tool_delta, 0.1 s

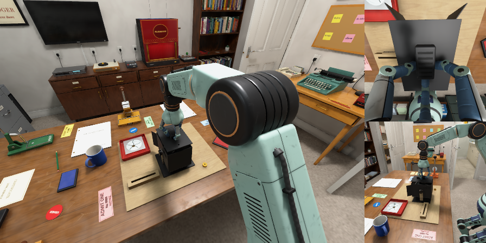R -41 458 504, -1 100 2, 100 1 -10, 33, tips 0 -26 146, 24 14 146, -18 11 144. Base. Camera 1431, 0 60 80, 100 0 0

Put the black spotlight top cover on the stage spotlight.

R500500508499500501485t500515494i482484490m512493494 B500500500
